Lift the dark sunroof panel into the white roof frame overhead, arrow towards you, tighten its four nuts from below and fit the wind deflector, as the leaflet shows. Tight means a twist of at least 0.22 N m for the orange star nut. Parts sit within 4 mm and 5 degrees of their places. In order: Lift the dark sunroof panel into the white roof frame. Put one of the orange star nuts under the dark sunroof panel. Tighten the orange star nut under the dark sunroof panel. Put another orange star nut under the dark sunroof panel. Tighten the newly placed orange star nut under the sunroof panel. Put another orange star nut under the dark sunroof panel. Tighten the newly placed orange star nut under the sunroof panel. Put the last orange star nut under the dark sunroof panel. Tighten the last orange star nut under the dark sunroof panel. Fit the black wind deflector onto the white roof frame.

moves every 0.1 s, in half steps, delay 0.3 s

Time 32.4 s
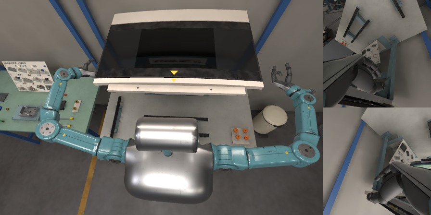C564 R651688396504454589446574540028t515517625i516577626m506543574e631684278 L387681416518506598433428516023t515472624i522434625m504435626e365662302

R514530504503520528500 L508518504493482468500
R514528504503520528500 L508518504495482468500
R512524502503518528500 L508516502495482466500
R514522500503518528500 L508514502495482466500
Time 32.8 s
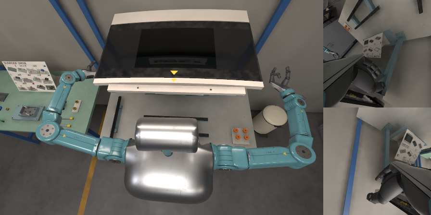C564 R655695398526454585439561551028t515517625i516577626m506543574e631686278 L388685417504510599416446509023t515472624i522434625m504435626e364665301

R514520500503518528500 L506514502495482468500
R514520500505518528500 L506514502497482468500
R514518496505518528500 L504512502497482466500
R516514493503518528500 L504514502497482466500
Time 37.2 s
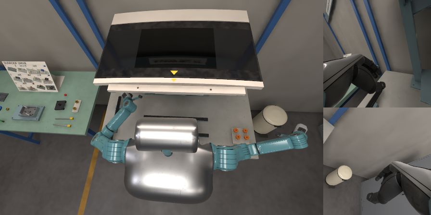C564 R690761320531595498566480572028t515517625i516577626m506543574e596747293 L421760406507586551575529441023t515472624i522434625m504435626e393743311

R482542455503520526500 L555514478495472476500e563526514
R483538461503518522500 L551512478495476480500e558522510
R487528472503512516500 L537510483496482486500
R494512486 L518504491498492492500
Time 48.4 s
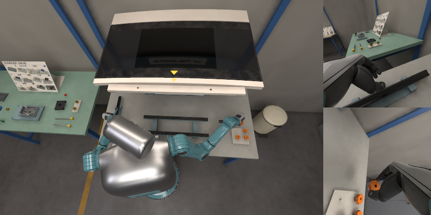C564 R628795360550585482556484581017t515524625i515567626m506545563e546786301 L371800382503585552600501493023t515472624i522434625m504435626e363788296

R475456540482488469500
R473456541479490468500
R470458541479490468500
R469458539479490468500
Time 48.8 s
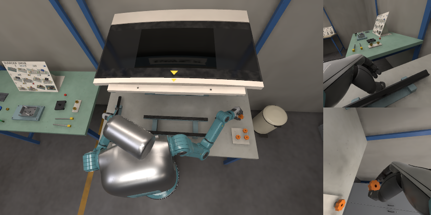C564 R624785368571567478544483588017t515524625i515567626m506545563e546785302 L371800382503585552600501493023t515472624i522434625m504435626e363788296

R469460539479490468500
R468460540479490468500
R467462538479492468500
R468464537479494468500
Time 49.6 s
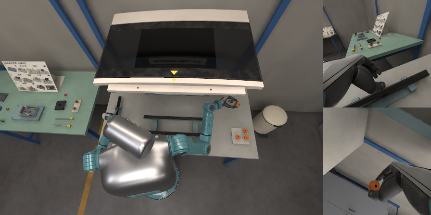C564 R612766384594520474527496596017t515524625i515567626m506545563e550782309 L370800382503585552600501493023t515472624i522434625m504435626e363788296

R468462533478498467500
R468462533479500468500
R467460531481500467500
R467460531480502466500
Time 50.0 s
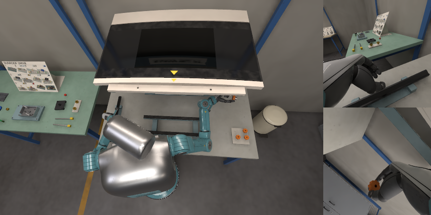C564 R606757392597493475525505597017t515524625i515567626m506545563e552780314 L370800382503585552600501493023t515472624i522434625m504435626e363788296

R469458530481502465500
R469458530482504466500
R469456530482506466500
R467456531482506466500
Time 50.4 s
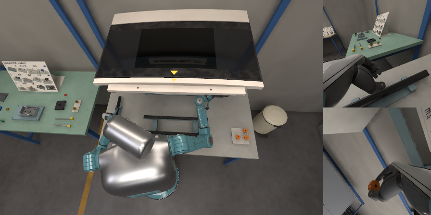C564 R599748399591466477529513595017t515524625i515567626m506545563e554777320 L370800382503585552600501493023t515472624i522434625m504435626e363788296

R469454530482506466500
R468452528482508466500
R469452530484510465500
R467450531484510465500
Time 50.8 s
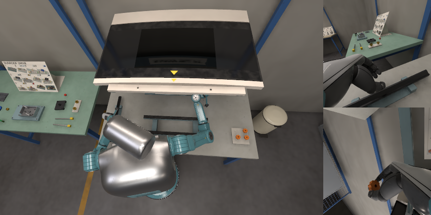C564 R591737405579442480536517592017t515524625i515567626m506545563e554774326 L370800382503585552600501493023t515472624i522434625m504435626e363788296

R467448531484512465500
R470446532484512465500
R468442533485514467500
R468440533485516467500
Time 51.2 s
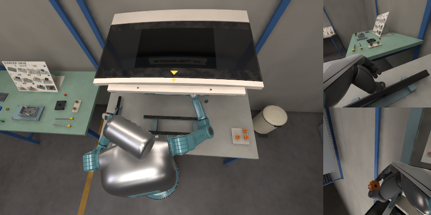C564 R584726412561423483547518586017t515524625i515567626m506545563e554770333 L370800382503585552600501493023t515472624i522434625m504435626e363788296

R469436534485516467500
R470434536486516469500
R470428536486518469500
R470424536484520470500
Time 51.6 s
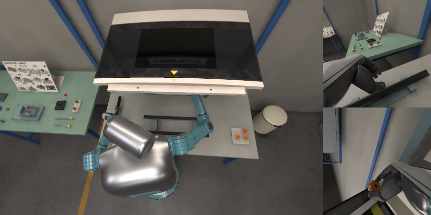C564 R577713419538409487560514578017t515524625i515567626m506545563e553765341 L370800382503585552600501493023t515472624i522434625m504435626e363788296

R471418538485520471500
R473416537487520473500
R478420529489516477500
R484428521491512484500
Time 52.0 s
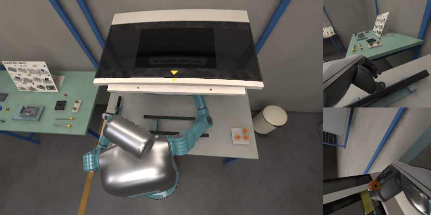C564 R570698427516402493573507568017t515524625i515567626m506545563e551757349 L370800382503585552600501493023t515472624i522434625m504435626e363788296

R491442512495508491500
R494456506497504495500
R498472504
R502484499
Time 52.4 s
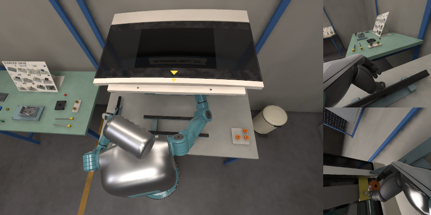C564 R565681433501400499581500559017t515524625i515567626m506545563e549750355 L371800382503585552600501493023t515472624i522434625m504435626e363788296

R502492499
hold
hold
hold
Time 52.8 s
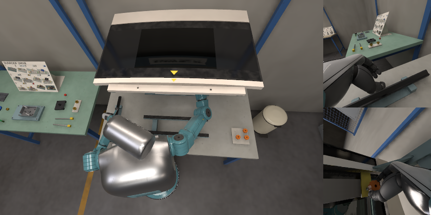C564 R564676433500400500581500558017t515524625i515567626m506545563e549748356 L371800382503585552600501493023t515472624i522434625m504435626e363788296

hold
R501498502
R503496501
R503496501
R503496501
hold
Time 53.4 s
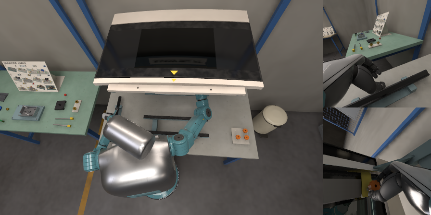C564 R565676434500400500581500558017t515524625i515567626m506545563e549748356 L370800382503585552600501493023t515472624i522434625m504435626e363788296

R501498502
hold
hold
hold
hold
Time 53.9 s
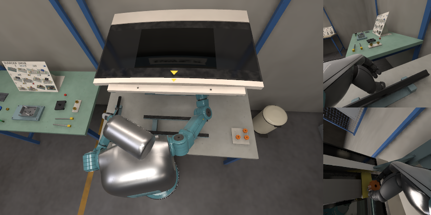C564 R565675434500400500581500558017t515524625i515567626m506545563e549748356 L370800382503585552600501493023t515472624i522434625m504435626e363788296

R499496498
R499494498
R502490499
R502490499
R500490500
R500490500
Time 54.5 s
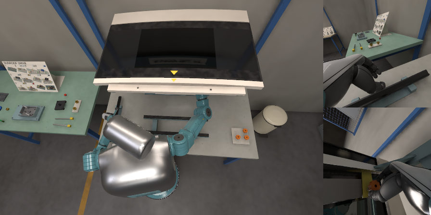C564 R565674434500400500581500558017t515524625i515567626m506545563e549747356 L370800382503585552600501493023t515472624i522434625m504435626e363788296

R500488500
R500490500
R500492500
R499494498500492500500
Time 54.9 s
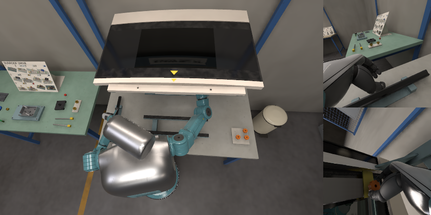C564 R565672434500400500581500558017t515524625i515567626m506545563e549746357 L370800382503585552600501493023t515472624i522434625m504435626e363788296

R499494498500476500500
R500500500500504500500
hold
hold
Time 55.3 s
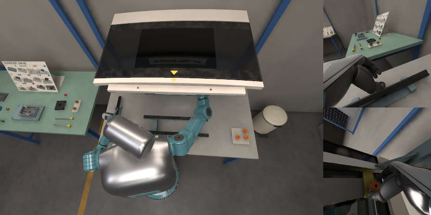C564 R565671434500400500576500564017t514524625i515567626m506545563e551746356 L371800382503585552600501493023t515472624i522434625m504435626e363788296

hold
hold
hold
R499498498500486500500
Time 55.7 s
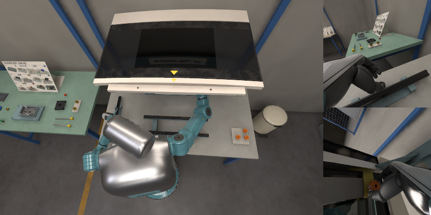C564 R565671434500400500581500559017t515524625i515567626m506545563e549746357 L371800382503585552600501493023t515472624i522434625m504435626e363788296

R499498498500470500500
R500498500500462500500
R498498501500460500500
R498498501500460500500
R498500501499462498500
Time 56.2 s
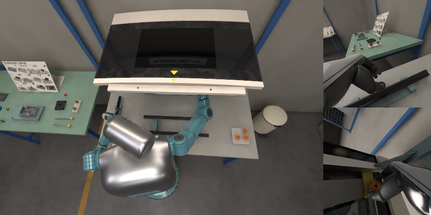C564 R565671434500400500572500569017t514524625i515567626m506545563e553747354 L371800382503585552600501493023t515472624i522434625m504435626e363788296

R498500501499462498500
R498500501500464500500
R498498501498478501500
hold
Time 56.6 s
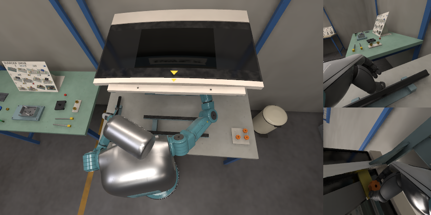C564 R565671434500400500550500587017t514524625i515567626m506545563e560746348 L371800382503585552600501493023t515472624i522434625m504435626e363788296

R500500500
hold
hold
Rt501505499i501495499
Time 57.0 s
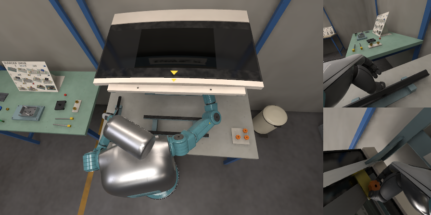C564 R565671434500400500538500592017t514524625i515567626m506545563e562745347 L371800382503585552600501493023t515472624i522434625m504435626e363788296

Rt501500500i500499500
Rt500499500i500501500
Rt500499500i500502500
Rt500498500i500502500
Rt500497500i500503500
Rt500496500i500505500m500499504
Rt501498500i500504500m500500506
Rt501500500m500500506
Rm500500506
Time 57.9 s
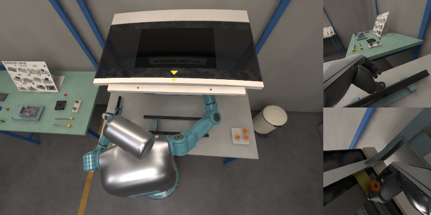C564 R565671434500400500538500592023t514520625i515572626m506544564e562745347 L370800382503585552600501493023t515472624i522434625m504435626e363788296

R497500490502492499500m500499505
R489500474502478499500
R474500471502474499500i500499500m500500502
R452500482500484500500
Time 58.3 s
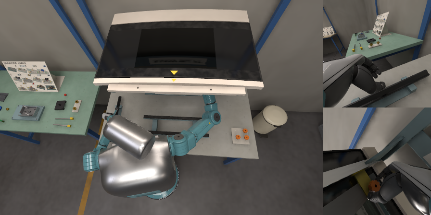C564 R565671433500400500536500593024t515520625i515574626m506543572e562745346 L370800382503585552600501493023t515472624i522434625m504435626e363788296

R456496512i500491499
R490496554i501490499
R528500563i500498500
R549502529
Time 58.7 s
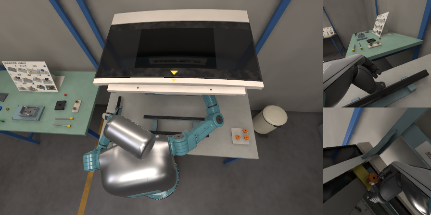C564 R558671431500400500525500597025t515520625i515575626m506543574e564746344 L370800382503585552600501493023t515472624i522434625m504435626e363788296

R560500495i500501500
R568498490t504502500
R558500475t510505500
R524502442t513512500
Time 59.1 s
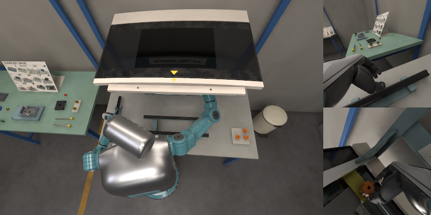C564 R564671438499400500525500597027t507516624i515573626m506543574e562742348 L370801382503585552600501493023t515472624i522434625m504435626e363788296

R473500439500498500500t505507499
R446496471t500501500
R439498503t498499500e482512517
R426500509e478514522
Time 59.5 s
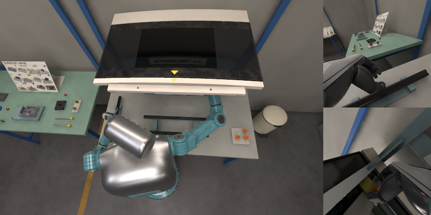C564 R569671429500400500525500597022t518521624i515573625m506543574e569742339 L371800382503585552600501493023t515472624i522434625m504435626e363788296

R434496523i498491499
R480494553i498486499
R529498562i499496499
R552504530i500501500
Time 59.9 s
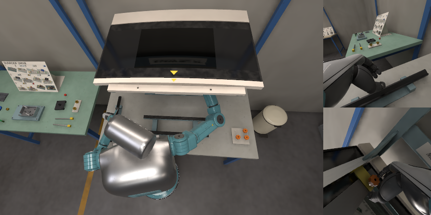C564 R557671431500400500525500597024t516520624i515576626m506543574e564745344 L370801382503585552600501493023t515472624i522434625m504435626e363788296

R558502496
R568498490
R556500477t508506500
R520502444t510511500
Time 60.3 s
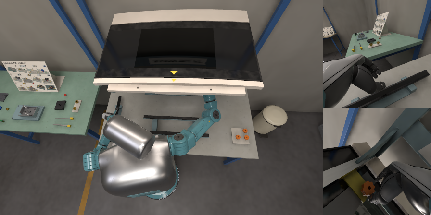C564 R564671438499400499524499597028t508515624i515573625m506543574e562742348 L370801382503585552600501493023t515472624i522434625m504435626e363788296

R472502440t504506500
R446496471t500501500
R439498503
R426498509t498499500
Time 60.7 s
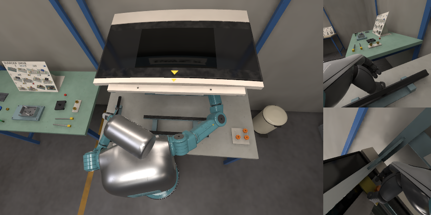C564 R569671429500400500524500597022t517521624i515573625m506543574e569741339 L371800382503585552600501493023t515472624i522434625m504435626e363788296

R436496521t499499500i498490499
R482494552i498487499
R529500562i500496500
R550504531i500501500
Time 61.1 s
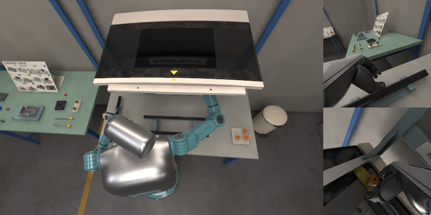C564 R557671431500400500525500597024t515521624i515576625m506543574e564745344 L370801382503585552600501493023t515472624i522434625m504435626e363788296

R558500496
R568498490
R558500475t509505500
R520502444t511511500e547496442
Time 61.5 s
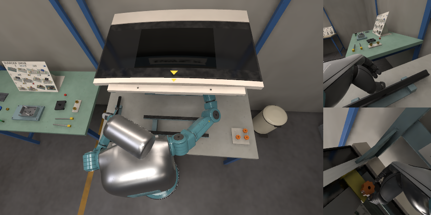C564 R564671438499400499524499597027t508516624i515573625m506543574e562742348 L370801382503585552600501493023t515472624i522434625m504435626e363788296

R472500440t504506500e539504447
R446496471t500501500
R439500503t498499500
R426500509
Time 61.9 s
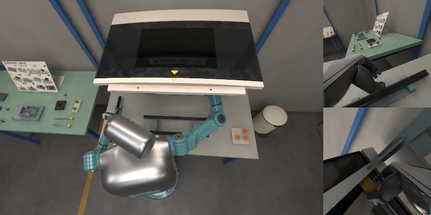C564 R569671429500400500524500597023t517521624i515574625m506543574e569741339 L371800382503585552600501493023t515472624i522434625m504435626e363788296

R436496521i498490499
R483496554i498486499
R529500562i500496500
R550504531i500501500
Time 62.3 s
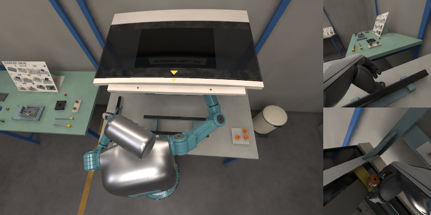C564 R557671431500400500525500597024t516520624i515576625m506543574e565744344 L370801382503585552600501493023t515472624i522434625m504435626e363788296

R556500497
R568498490
R558500475t508506500
R520502444t510512500
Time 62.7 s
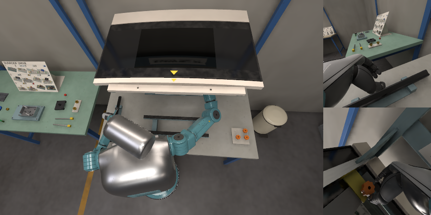C564 R564671438499400499524499597028t508515624i515573625m506543574e562741348 L370801382503585552600501493023t515472624i522434625m504435626e363788296

R472500440t504506500
R446496471t500501500
R439498503t498499500
R426498509e478514522
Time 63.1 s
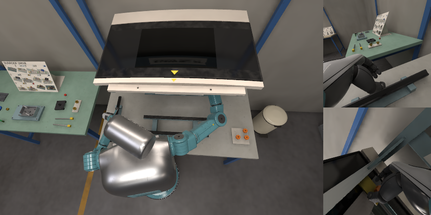C564 R569671429500400500524500597022t517522624i515574625m506543574e569741339 L371800382503585552600501493023t515472624i522434625m504435626e363788296

R436496521t499499500i498490499
R485496553i499487499
R532500562i500496500
R550504531i500501500
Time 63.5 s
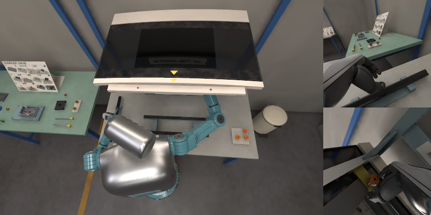C564 R557671431500400500525500597024t515521624i515576625m506543574e565744344 L370801382503585552600501493023t515472624i522434625m504435626e363788296

R556500497
R568498490
R558500475t509506500
R519502442t511512500
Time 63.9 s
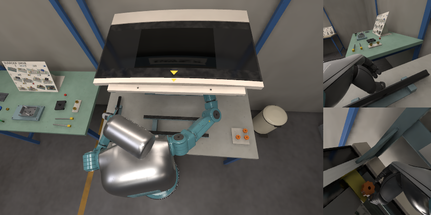C564 R564671438499400499524499597028t508515624i515573625m506543574e562741348 L370801382503585552600501493023t515472624i522434625m504435626e363788296

R472500440
R446496471t500501500
R439498503t498499500
R426500509i499496500
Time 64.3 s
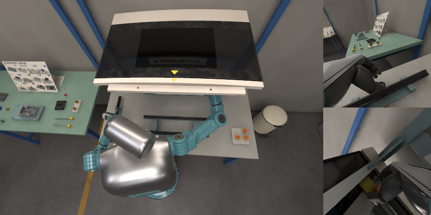C564 R569671429500400500524500597022t517522624i515574625m506543574e570740339 L371800382503585552600501493023t515472624i522434625m504435626e363788296

R436496521i499490500
R485494553i499486499
R531500561i499496500
R550504531i499501500
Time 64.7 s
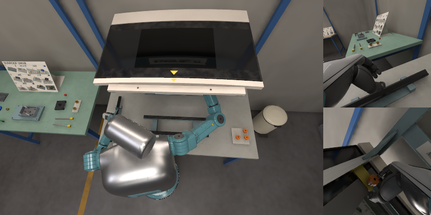C564 R557671431500400500525500597024t515521624i516576626m506543574e565744344 L370801382503585552600501493023t515472624i522434625m504435626e363788296

R540500488
R519498466
R508500470t507503501e525496471
R499500487t505503501
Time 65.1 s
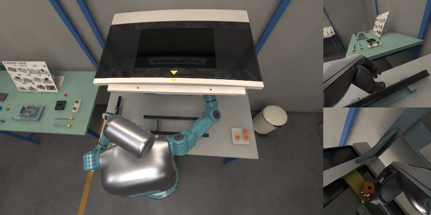C564 R563670438499400499524499597026t509518624i515573626m506543574e562741348 L370801382503585552600501493023t515472624i522434625m504435626e363788296

R495500496t501501500
R497500499t499500500
hold
hold
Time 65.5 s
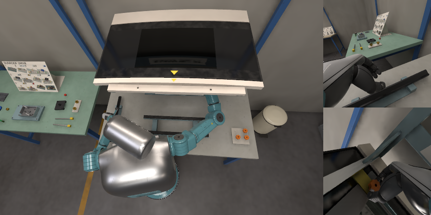C564 R564670434500400500524499597023t516521625i515573626m506543574e566741344 L370800382503585552600501493023t515472624i522434625m504435626e363788296

hold
R494502485
R487502473
R467502475
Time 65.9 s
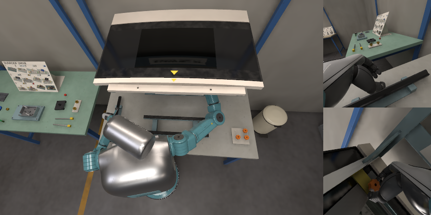C564 R564670434500400500524499597023t515520625i515573625m506543574e566741344 L370800382503585552600501493023t515472624i522434625m504435626e363788296

R454498492i501494499
R474498534i501491499
R512498567
R541502550i500499500
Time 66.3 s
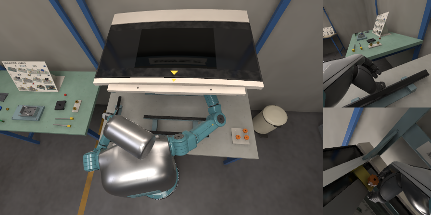C564 R559671430500400500524500597025t515520625i515576626m506543574e566743342 L371800382503585552600501493023t515472624i522434625m504435626e363788296

R553502508i500501501
R563500489
R568498486t508503500
R544502460t513508500
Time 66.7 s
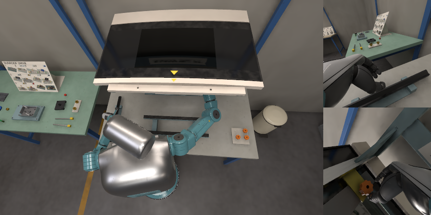C564 R563671439499400499524499597025t508518624i515573625m506543574e562741348 L370801382503585552600501493023t515472624i522434625m504435626e363788296

R501502434t513513500
R458498453t503504500
R440496489500500500500t498500500i500500499
R433500509t497498500i499498499
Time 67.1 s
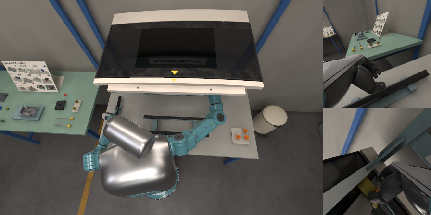C564 R571671431500400500524500597023t517521624i515574626m506543574e569740340 L371800382503585552600501493023t515472624i522434625m504435626e363788296

R422500514i497495499
R441498542t499499500i495489499
R494494564i497485499
R543500549i500497500
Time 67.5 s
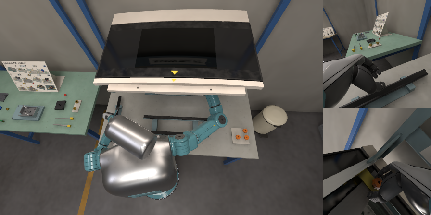C564 R561672431500400500526501597028t516520624i517584626m506543574e566743342 L372800382503585552600501493023t515472624i522434625m504435626e363788296

R555504507i501501500
R529500474
R511498463t507502500
R503502477t507503500
